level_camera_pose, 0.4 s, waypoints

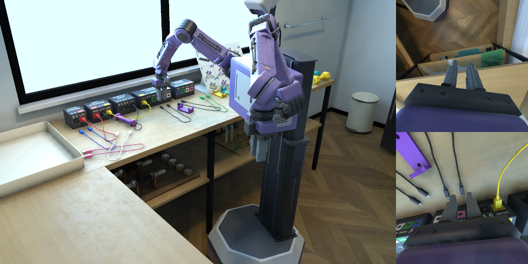R -211 731 1909, -3 100 4, -82 0 -58, 25. L 182 524 898, 0 100 0, 34 0 -94, 24. Base. Camera 801, 0 45 89, 100 0 0
R447683727497600504418500442025 L545631474500600500534500406024 B500500500

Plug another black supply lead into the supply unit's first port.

R447696727497600505418500442025
